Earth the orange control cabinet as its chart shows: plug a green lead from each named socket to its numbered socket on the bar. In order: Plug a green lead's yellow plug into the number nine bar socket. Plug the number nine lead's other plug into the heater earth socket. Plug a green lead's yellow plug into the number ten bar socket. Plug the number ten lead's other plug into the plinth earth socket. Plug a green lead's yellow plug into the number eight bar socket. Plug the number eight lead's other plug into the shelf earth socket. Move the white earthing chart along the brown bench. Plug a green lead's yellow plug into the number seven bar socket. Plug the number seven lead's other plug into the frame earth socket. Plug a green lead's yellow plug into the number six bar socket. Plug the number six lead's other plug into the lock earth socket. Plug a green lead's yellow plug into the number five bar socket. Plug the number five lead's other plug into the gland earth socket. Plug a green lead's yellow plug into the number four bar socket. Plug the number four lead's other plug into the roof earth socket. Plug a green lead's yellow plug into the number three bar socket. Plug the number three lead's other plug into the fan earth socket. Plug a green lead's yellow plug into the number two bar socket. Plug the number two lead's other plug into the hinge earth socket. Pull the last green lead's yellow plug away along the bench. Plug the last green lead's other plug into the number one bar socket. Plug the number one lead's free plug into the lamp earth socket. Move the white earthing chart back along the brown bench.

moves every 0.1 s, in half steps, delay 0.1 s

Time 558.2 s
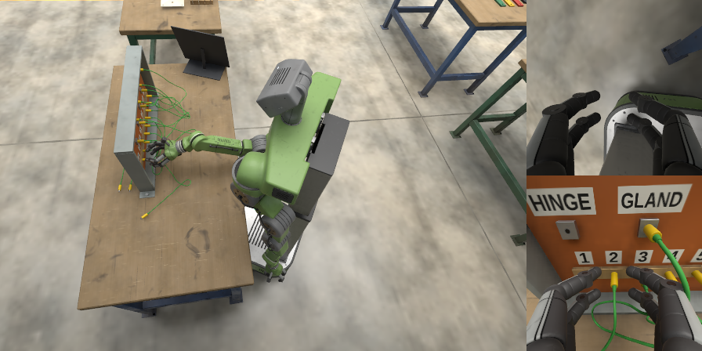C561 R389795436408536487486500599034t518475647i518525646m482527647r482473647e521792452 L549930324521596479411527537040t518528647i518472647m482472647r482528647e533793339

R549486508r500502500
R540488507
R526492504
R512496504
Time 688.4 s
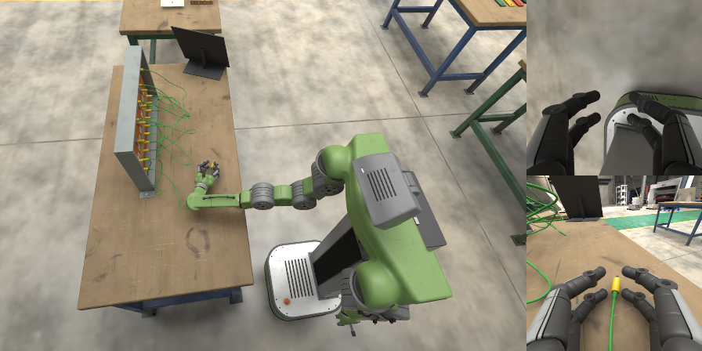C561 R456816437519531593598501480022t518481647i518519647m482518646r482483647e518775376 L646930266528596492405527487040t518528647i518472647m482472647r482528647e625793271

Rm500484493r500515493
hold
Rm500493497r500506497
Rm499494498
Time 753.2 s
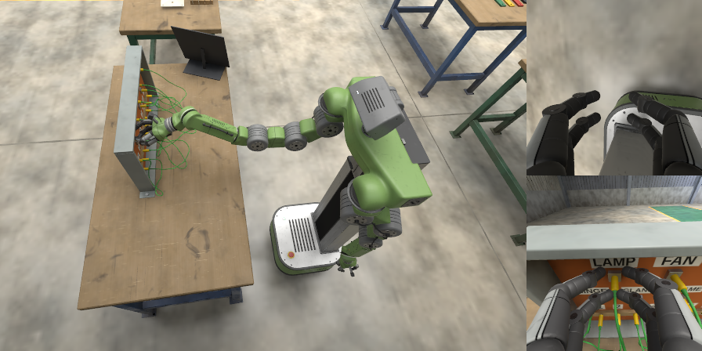C561 R384754433408537487486500599022t518481647i518519647m482510645r482491644e512762443 L657930336529596492405527487040t518528647i518472647m482472647r482528647e636793342

hold
hold
Rt500499500i500501500m500511502r500488503
Rt500494500i500506500m500519502r500480503
R506496503m500519502r500480502
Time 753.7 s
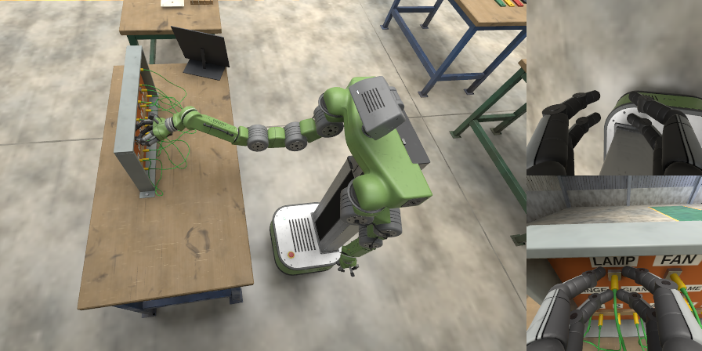C561 R385754433408537487486500599023t518480647i518519647m482514645r482486646e513763443 L657930336528596492405527487040t518528647i518472647m482472647r482528647e636793342

R512494504m500508501r500491500
R528492504r500499500
R542490506m500498500r500502500
R550486507r500502500
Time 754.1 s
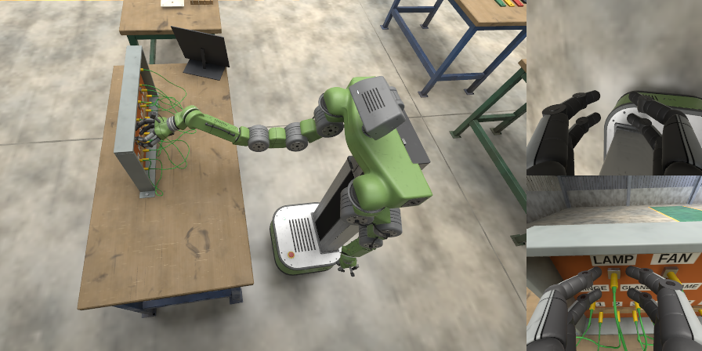C561 R389753434408537487486500599033t518475647i518525647m482526647r482473647e515766444 L657930336529596492405527487040t518528647i518472647m482472647r482528647e636793342

R552486507
R542488506
R528490504
R516494504
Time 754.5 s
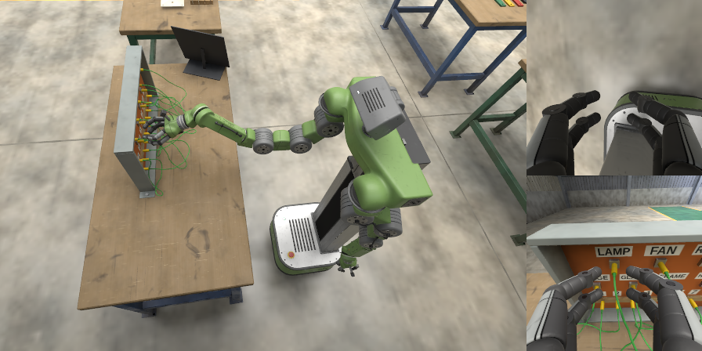C561 R398750435408537487486500599033t518475647i518525647m482526647r482475647e520770444 L657930336528596492405527487040t518528647i518472647m482472647r482528647e636793342

Re492510499
hold
hold
R529502508500502500500t500503500i500497500m500497500r500503500
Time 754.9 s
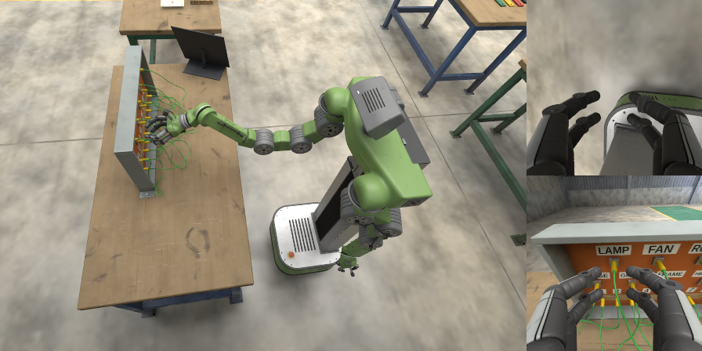C561 R399750436408537487486500599033t518475647i518525647m482526647r482475647e520771444 L657930336529596492405527487040t518528647i518472647m482472647r482528647e636793342

R558510518500504502500t500505500i500495500m500495500r500505500
R582526535499508506500t500505500i500495500m500495500r500505500
R593542547499512510500t500505500i500494500m500495500r500505500
R595552531499514506500t500505500i500495500m500495500r500505500
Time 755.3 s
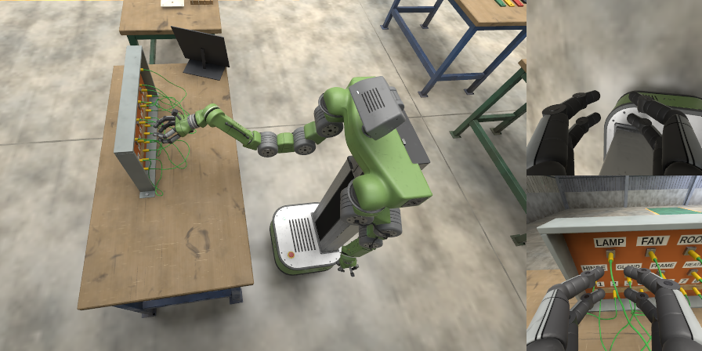C561 R414756442406533492492500600022t518481647i518519647m482520647r482480647e532783446 L657930336528596492405527487040t518528647i518472647m482472647r482528647e636793342

R590558504500516502500t500505500i500494500m500495500r500505500
R571580483501516494500t500505500i500494500m500495500r500505500
R550606476501514490500t500505500i500494500m500495500r500505500
R535618478500512488500t500505500i500494500m500495500r500505500
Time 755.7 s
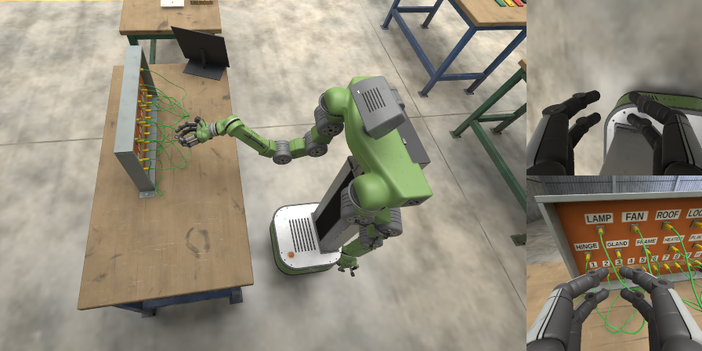C561 R428769442406535501502500600010t518487647i518513647m482515647r482485647e549795443 L657930336528596492405527487040t518528647i518472647m482472647r482528647e636793342

R530620484499512490500t500505500i500494500m500495500r500505500
R528614490499510490500t500505500i500494500m500494500r500505500
R525604493499510492500t500505500i500495500m500494500r500505500
R519580494501508494500t500504500m500494500r500506500
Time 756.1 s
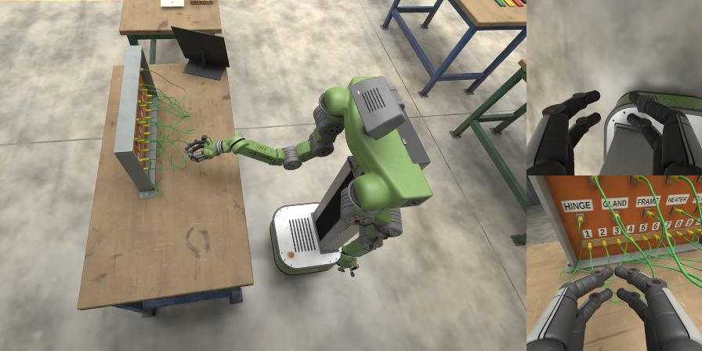C561 R435794439410542509510500600000t518493647i518507647m482509647r482491647e561802442 L657930336528596492405527487040t518528647i518472647m482472647r482528647e636793342

R515558496501504496500t500505498i500492496m500494497r500506497
R508530499t500505498i500492496m500494497r500506497
Rt500505498
Rm500494498r500506498
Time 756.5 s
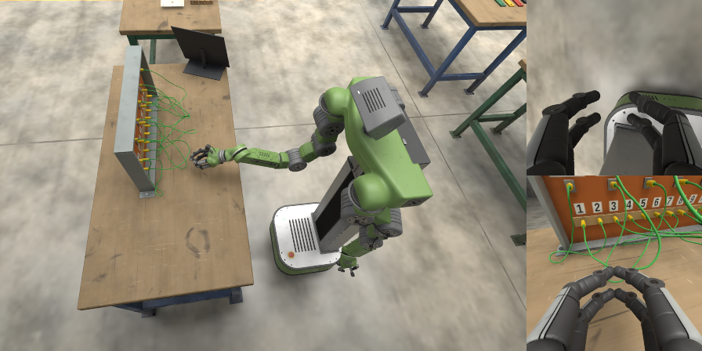C561 R437804438411544511512500599000t518494647i518506647m482506646r482494646e564804442 L657930336528596492405527487040t518528647i518472647m482472647r482528647e636793342

hold
R498504500i500493497
R488522502t500504498m500495498
R479542505r500505498
R475548507i500494497
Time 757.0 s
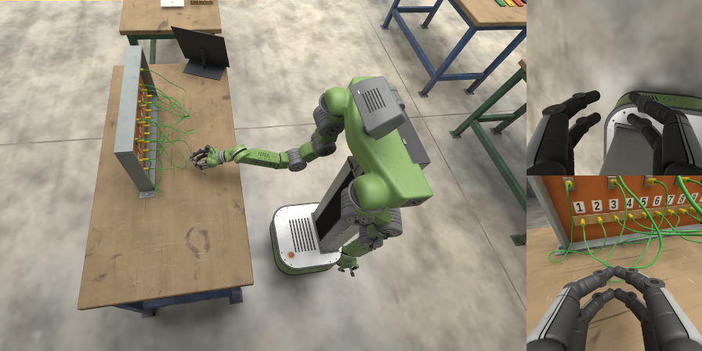C561 R435807438411544511512500599000t518494647i518506647m482506647r482494647e563804442 L657930336528596492405527487040t518528647i518472647m482472647r482528647e636793342

R475544507
R473528508
R468514510t500503498
R460504511
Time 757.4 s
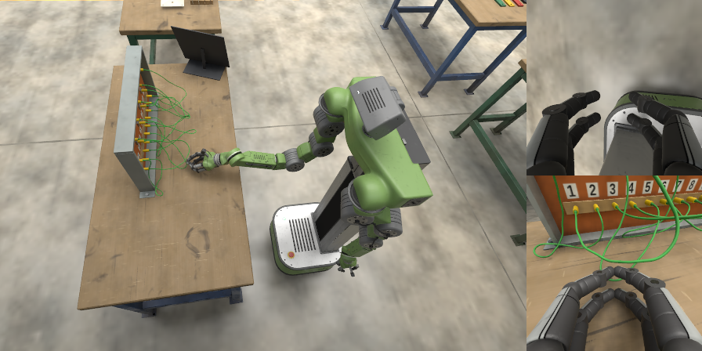C561 R429815440411544511512500599000t518494647i518506647m482506647r482494647e559804442 L657930336528596492405527487040t518528647i518472647m482472647r482528647e636793342

R454500514
R449500519t500514493i500479489m500481490r500519490
R447500521t500523486i500466478m500469479r500531479
R451500518t500527483i500462473m500464474r500536474
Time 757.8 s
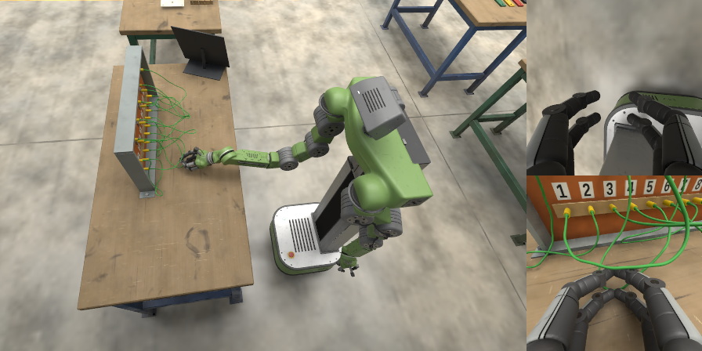C561 R419816443411544511512500599000t518495646i518505646m482505646r482494646e549801443 L657930336528596492405527487040t518528647i518472647m482472647r482528647e636793342

R457500516t500529480i500459468m500462470r500539470
R470500512t500528482i500460470m500463472r500537472
R489498507t500522487i500467478m500470480r500530480
R523494495t500521489i500469481m500472483r500528483
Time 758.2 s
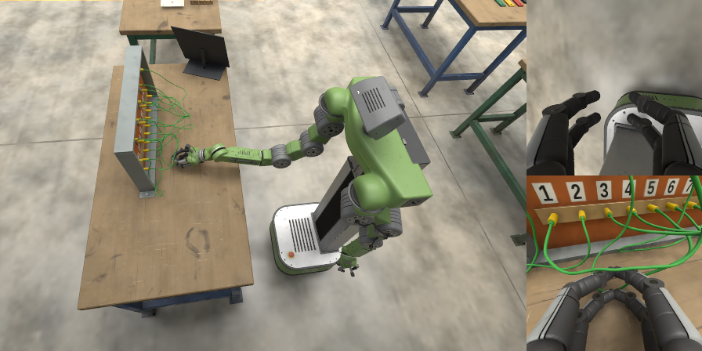C561 R411816446411544511512500599000t518496646i518505646m482504646r482495645e543798443 L657930336528596492405527487040t518528647i518472647m482472647r482528647e636793342

R554490487t500524486i500465477m500468479r500532479
R579476482t500527484i500461473m500465475r500536475
R591460482t500529481i500458468m500461471r500539471
R588444488t500530479i500457465m500460468r500540468
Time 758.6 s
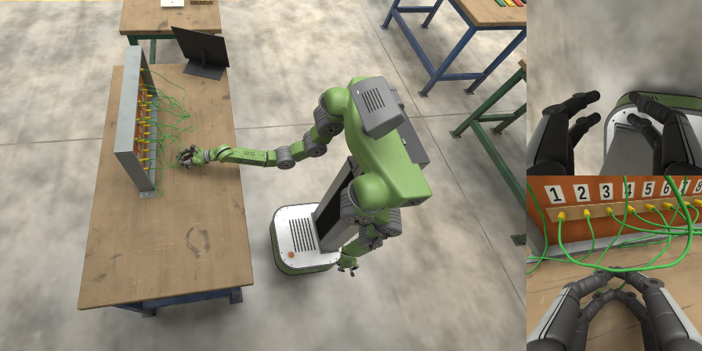C561 R423813443411544511512500599000t518496646i518505647m482505646r482495646e556802443 L657930336528596492405527487040t518528647i518472647m482472647r482528647e636793342

R574440492r500540469
R543460496
hold
hold
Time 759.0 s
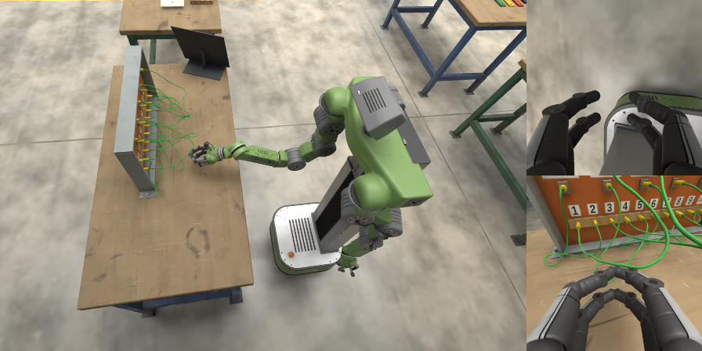C561 R436803442411544511512500599000t518496646i518505647m482504646r482495645e563803443 L657930336528596492405527487040t518528647i518472647m482472647r482528647e636793342

hold
R500498500
hold
hold
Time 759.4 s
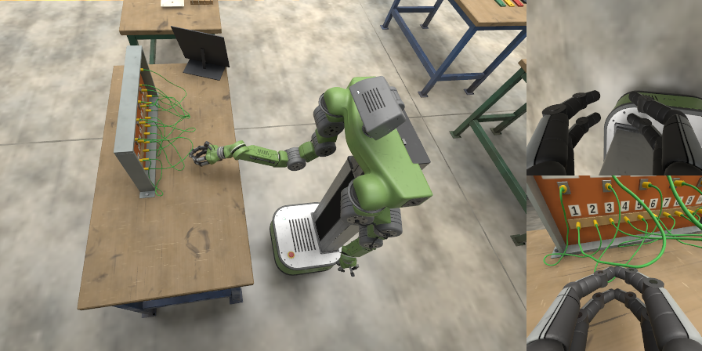C561 R436803442411544511512500599000t518496646i518505647m482504646r482495645e563803443 L657930336528596492405527487040t518528647i518472647m482472647r482528647e636793342

hold
hold
hold
hold
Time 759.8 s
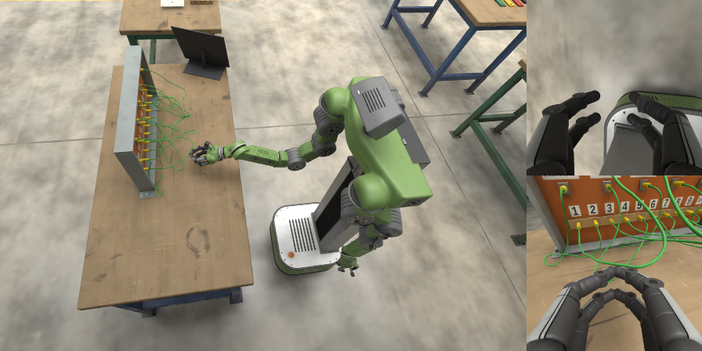C561 R436803442411544511512500599000t518496646i518505647m482504646r482495645e563803443 L657930336528596492405527487040t518528647i518472647m482472647r482528647e636793342

hold
hold
R500492500 L500494500
R500482500e494496497 L500482500e500482500
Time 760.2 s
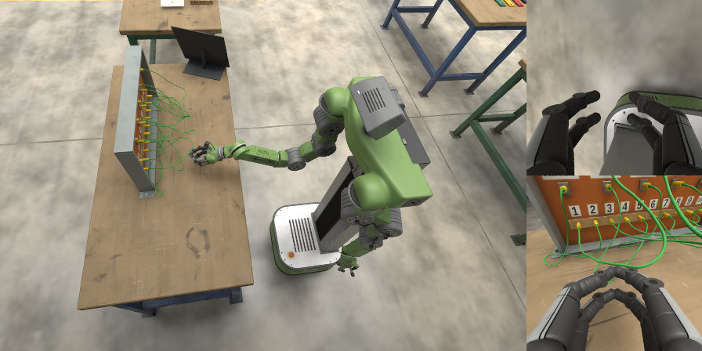C561 R436803442411544511512500599000t518496646i518505647m482504646r482495645e563803443 L657930336528596492405527487040t518528647i518472647m482472647r482528647e637792341

R500470502e494488497 L500472500e502470500
R502468502e496480497 L500468500e504468501
R502472500e498476498 L500472500e504470501
R500474500e498476498 L502474500e502474500
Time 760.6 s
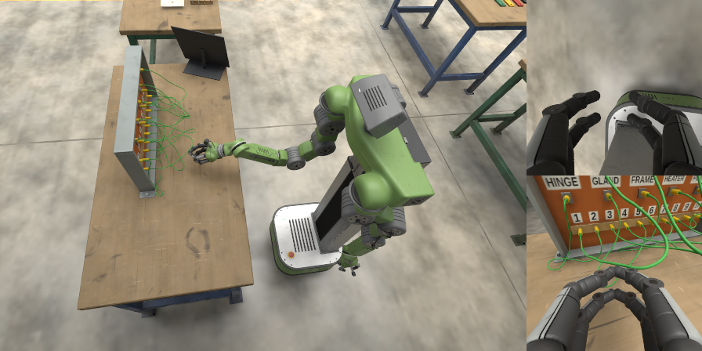C561 R436797442411544511512500599000t518496646i518505647m482504646r482495645e562799443 L657924336528596492405527487040t518528647i518472647m482472647r482528647e637786341

R500476500e498476498 L500476500e500476500
R500476500e500476498 L500476500e500476500
R500476500e500476498 L500476500e500476500
R500478500e500478498 L500478502e498478502
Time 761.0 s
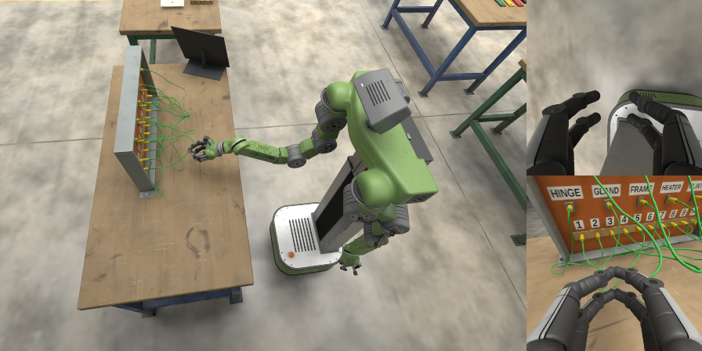C561 R436791442411544511512500599000t518496646i518505647m482504646r482495645e562794443 L657918336528596492405527487040t518528647i518472647m482472647r482528647e637781341

R502480502e500478498 L500480502e498480502
R502476502t500529480i500458466m500461469r500539469e500478498 L498478500e500476500
R500476500t500523484i500465474m500467476r500532477e500478498 L500476500e502476500
R500476500t500517489i500473482m500476484r500524484e500478498 L500478500e500476500
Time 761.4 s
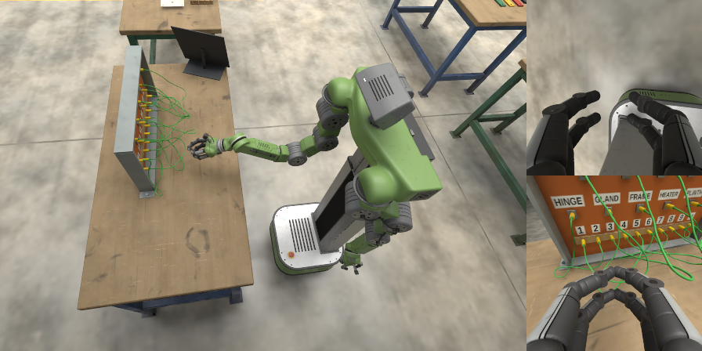C561 R436787442411544511512500599000t518496646i518505647m482505646r482495645e562789443 L657914336528596492405527487040t518528647i518472647m482472647r482528647e637776341

R500480500t500510494i500482490m500485491r500515491e500478498 L500478500e500478500
R500478500t500503498i500493496m500495497r500505497e500478498 L500478500e500478500
R500478500t500500499i500498498m500500499r500500499e500478498 L502478500e500478500
R502478500e500478498 L500478500e500478500
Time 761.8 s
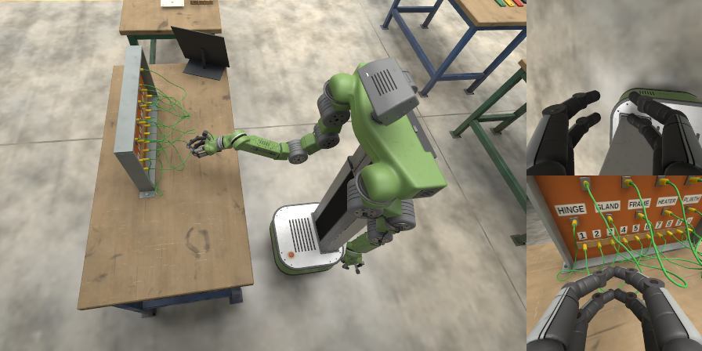C561 R436782442411544511512500599000t518494646i518505646m482506645r482494645e562785443 L657909336528596492405527487040t518528647i518472647m482472647r482528647e637772341

R502478502e500478498 L500478500e500476500
R500476502i500497499e500478498 L500478500e500478500
R500476500e498478498 L500478500e500476500
R500480500m500498499e500478498 L500480500e498480502
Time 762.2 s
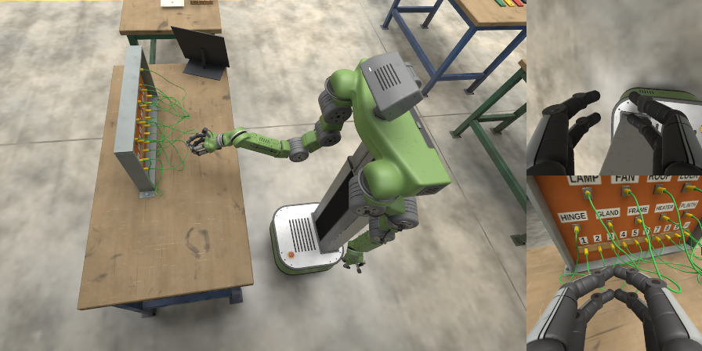C561 R436777442411544511512500599000t518493646i518506646m482507645r482493645e561780443 L657904336528596492405527487040t518528647i518472647m482472647r482528647e637767341

R500478500e500478498 L500478500e500476500
R500480502r500502499e500478498 L500478500e500478500
R502478500e500478498 L502480500e500478500
R502480500t500497501i500502501m500503502r500497502e500480498 L500480500e500480502
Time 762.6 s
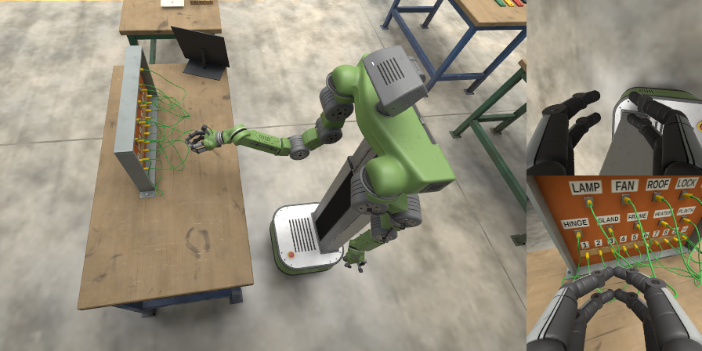C561 R436773442411544511512500599000t518493646i518506646m482507645r482493645e562775443 L657900336528596492405527487040t518528647i518472647m482472647r482528647e637762341

R500478500t500498501m500502502r500498502e500480498 L500478500e502478500
R500478500t500499500m500501501r500499501e500478498 L500478500e502476500
R500478502t500501500i500500501m500498500r500502500e500478498 L500478500e500478502
R500478500i500499500m500497500r500503500e500478498 L500480502e498478502
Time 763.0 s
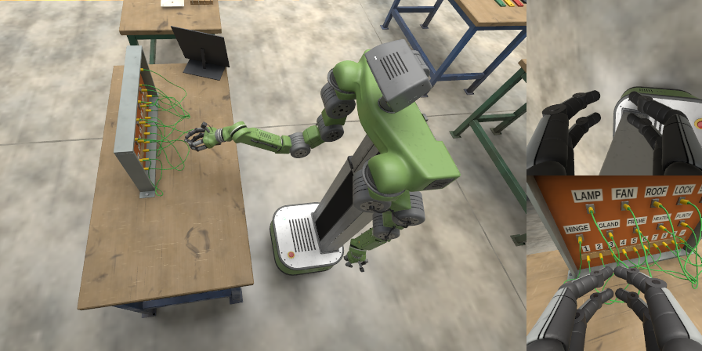C561 R436769442411544511512500599001t518491646i518508647m482509647r482491647e562771443 L657895336528596492405527487040t518528647i518472647m482472647r482528647e637758341

R500476500t500502500i500498500r500503500e500478498 L500478502e500476502
R502478500t500502500m500498500e500478498 L500478500e500476500
R502480502t500501499i500495498m500496498r500503498e500480498 L502478500e500478500
R500478502t500510495i500481490m500482491r500517491e500480498 L502478500e500478500
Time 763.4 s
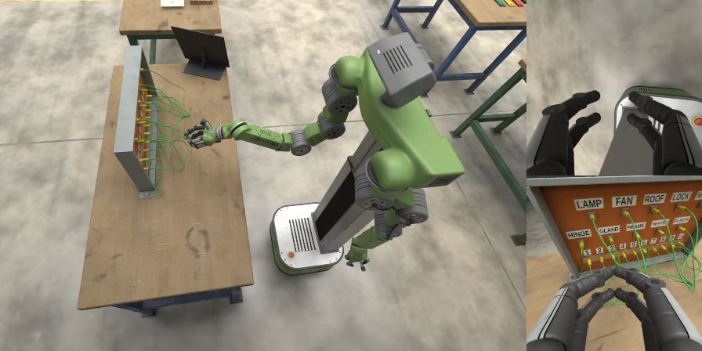C561 R436764442411544511512500599000t518493646i518507648m482507647r482493647e562766443 L657891336528596492405527487040t518528647i518472647m482472647r482528647e637753341

R500476500t500521487i500466477m500467478r500532478e498478498 L500478500e500476500
R500480500t500528481i500460467m500460468r500540468e500478498 L500480500e498480500
R500480500t500523485i500466475m500466475r500534476e500478498 L500480500e500478500
R500478500t500516490i500475483m500475483r500525484e500478498 L500478500e500478500
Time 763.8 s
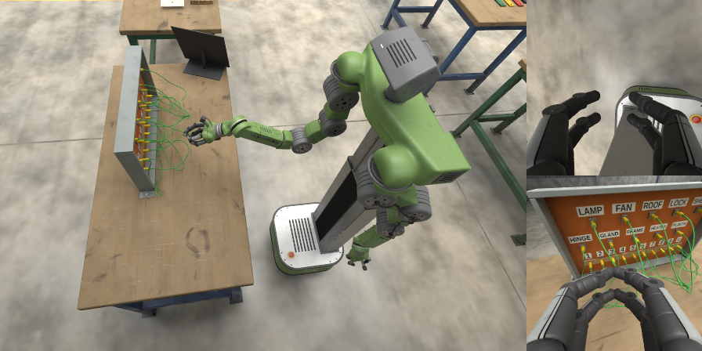C561 R436760442411544511512500599000t518494645i518504646m482504645r482495645e562762443 L657886336528596492405527487040t518528647i518472647m482472647r482528647e637749341

R502476500t500508495i500484491m500484491r500516491e500478498 L500478500e500476500
R502478502t500501498i500494496m500494496r500506496e500480498 L500480500e500478500
R500482502t500498500i500500499m500500499r500500499e500480498 L500480500e500480500
R500482500e500480498 L500480500e500480502
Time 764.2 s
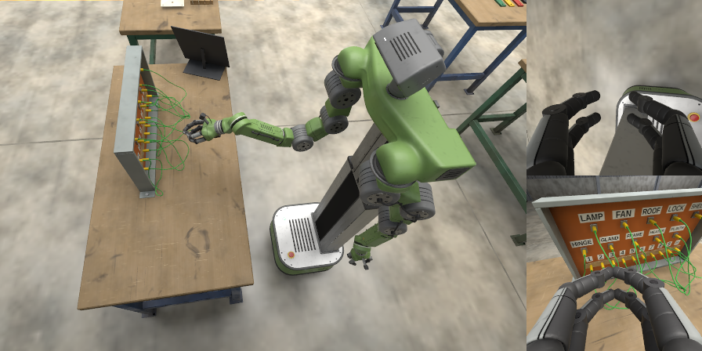C561 R436755442411544511512500599000t518492645i518504645m482506645r482494645e562757443 L657882336528596492405527487040t518528647i518472647m482472647r482528647e637744341

R500484500t500499500e502480498 L502484500e498484502
Rt500501499i500497499m500497498r500503499e504484499 Le492492503
Rt500513493i500481489m500480488r500520489
Rt500524485i500467475m500467475r500533475
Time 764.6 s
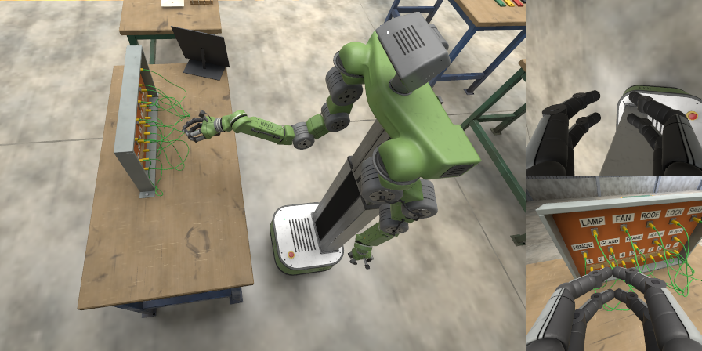C561 R436753442411544511512500599000t518491644i518504645m482506645r482493645e562754443 L657879336528596492405527487040t518528647i518472647m482472647r482528647e636743342

hold
Rt500515491i500477485m500477485r500523485
Rt500508495i500486492m500486492r500513492
Rt500501499i500496498m500496498r500504498 B500496500
Rt500496501i500504502m500503501r500497501 B500490500
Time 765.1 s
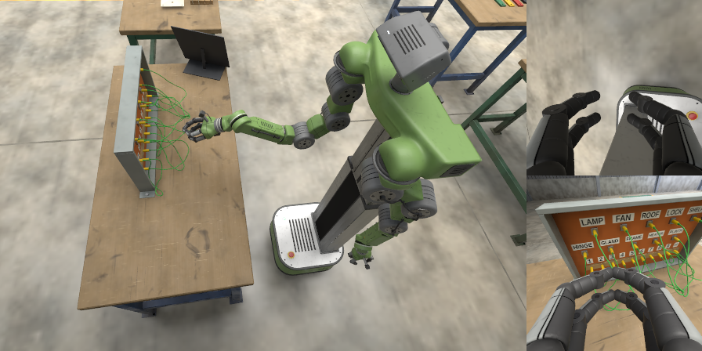C561 R436753442411544511512500599000t518492643i518503644m482505643r482494643e562754443 L657879336528596492405527487040t518528647i518472647m482472647r482528647e636742342

Rm500503501r500497501 B500482500
B500474500
Rt500510496i500486492m500486493r500514493 B500466500
Rt500522488i500470479m500470480r500530480 B500459500
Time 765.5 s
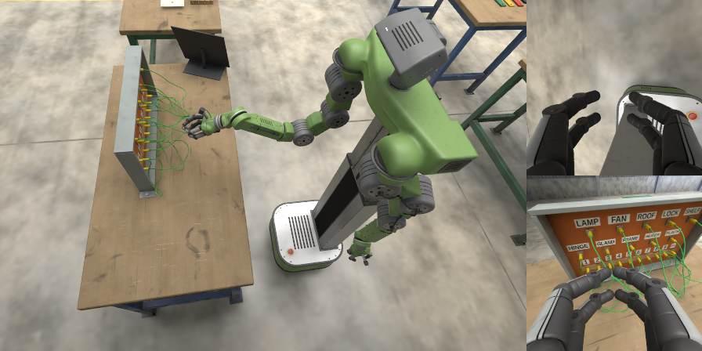C561 R435753449411544511512500599001t518489644i518506645m482507644r482492644e561754454 L656879344528596493405527487040t518528647i518472647m482472647r482528647e635742352

Rt500527483i500465471m500464472r500536472 L499498504 B500453499
Rt500520488i500472479m500471480r500529480 B500447499
Rt500513493i500480487m500480488r500520488 B500443500
Rt500506497i500489494m500489494r500511494 B499439500
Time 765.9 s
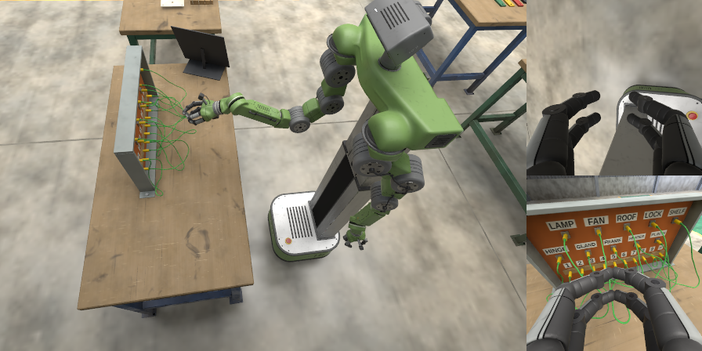C561 R432753471411544511513500599000t518493642i518503643m482504642r482495642e558754475 L653879365528596492405527487040t518528647i518472647m482472647r482528647e632742374

Rt500499500i500498500m500499500r500502500 B499436500
Rt500495501i500504502m500504502r500496502 B500434499
Rt500496501 B500433499
Rr500498501 B500434500
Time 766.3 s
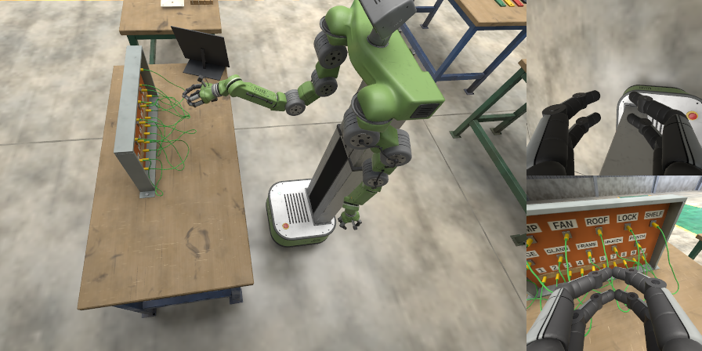C561 R429753499411544511513500599000t518489643i518505645m482507644r482492644e555754503 L649879393528596492405527487040t518528647i518472647m482472647r482528647e628742402

Rt500510496i500486493m500486493r500514493 B500435500
Rt500522488i500470479m500470480r500530480 B500436500
Rt500527483i500465471m500464472r500536472 B500438499
Rt500520488i500472479m500471480r500529480 B500443500
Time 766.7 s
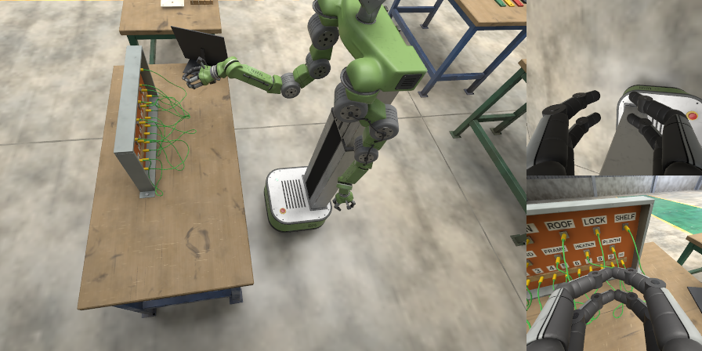C561 R425753526411544511513500599000t518493642i518502643m482505642r482495642e551754530 L646879420528596492405527487040t518528647i518472647m482472647r482528647e625742429

Rt500513493i500480488m500480488r500520488 B499448500
Rt500506497i500489494m500489494r500511494 B499453500
Rt500499500i500499500m500499500r500502500 B500459499
Rt500495501i500504502m500504502r500496502 B500466500
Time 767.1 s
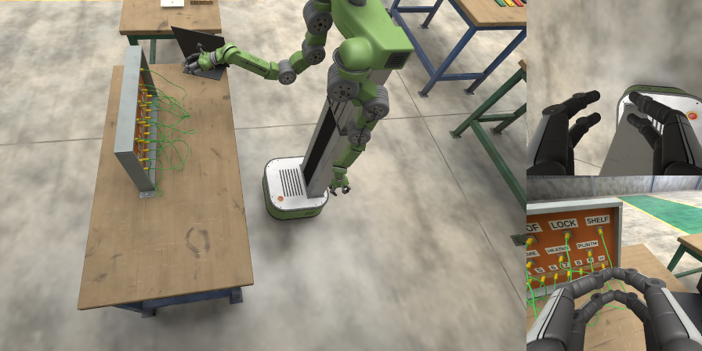C561 R422753551411544511513500599000t518492643i518503644m482506643r482494643e549754551 L643879444528596492405527487040t518528647i518472647m482472647r482528647e622742449

R501498494t500496501i500504502 B500474500
Rr500498501 B500481500
Rt500510496i500486493m500486493r500514493 B500489500
Rt500523489i500470480m500470481r500530481
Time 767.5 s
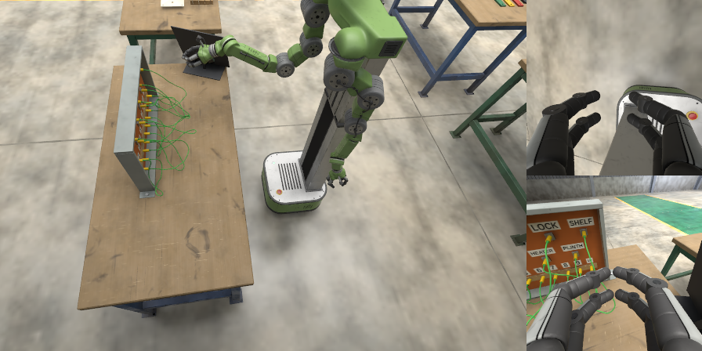C561 R421753559411544511513500599002t518488643i518506645m482508644r482492644e548754559 L642879452528596492405527487040t518528647i518472647m482472647r482528647e621742458

Rt500527484i500465471m500464472r500536472
Rt500520488i500471478m500471479r500529479
Rt500513492i500479486m500479487r500521487
Rt500506496i500488493m500488493r500512493
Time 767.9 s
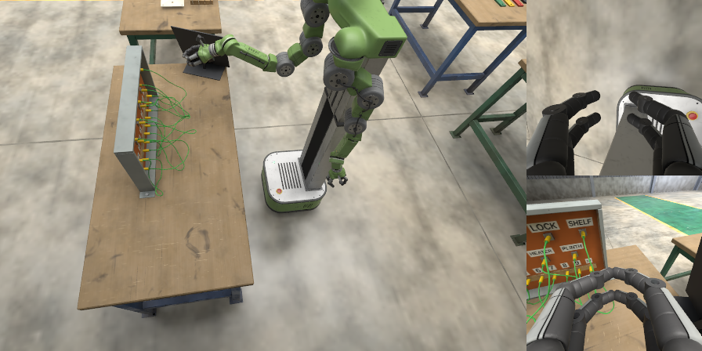C561 R421753558411544512513500599000t518493642i518503644m482505642r482495642e548754559 L642879452528596492405527487040t518528647i518472647m482472647r482528647e621742458

Rt500499500i500497499m500498499r500502499
Rt500495502i500504502m500504502r500496502
hold
Rm500502501r500498501
